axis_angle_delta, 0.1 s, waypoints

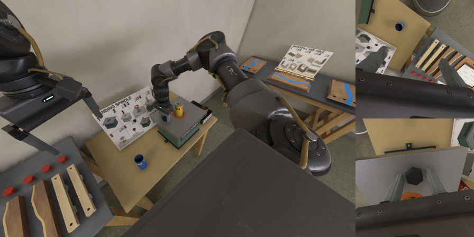R 544 -307 227, 0 0 -100, 97 23 0, 48. L 404 29 543, 0 0 -100, -42 91 0, 110. Base. Camera 111 -50 783, 51 -42 -75, -64 -77 0

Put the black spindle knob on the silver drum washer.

right position: 0.0 0.0 -0.9; rotation: -0.85 0.50 0.16 0.4
left position: 0.0 0.0 0.0
base: 0.0 0.0 -0.1
